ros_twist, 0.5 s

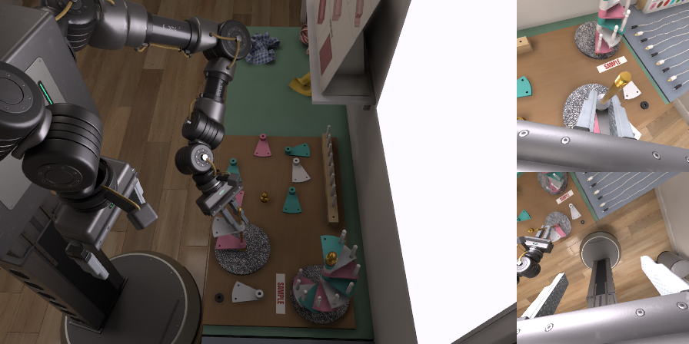R 369 -118 575, 0 0 -100, 0 -100 0, 110. L 448 151 166, 61 -27 -74, -40 -92 1, 18. Base. Camera 651 -323 1140, -17 54 -82, 96 29 -1

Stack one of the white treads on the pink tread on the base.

right_twist: {linear: {x: 0.000, y: 0.000, z: 0.000}, angular: {x: 0.00, y: 0.00, z: 0.00}}
right_gripper: {position: 0.110}
left_twist: {linear: {x: -0.001, y: 0.000, z: -0.077}, angular: {x: 0.00, y: 0.00, z: 0.59}}
left_gripper: {position: 0.000}
cmd_vel: {linear: {x: 0.000, y: 0.000}, angular: {z: 0.000}}
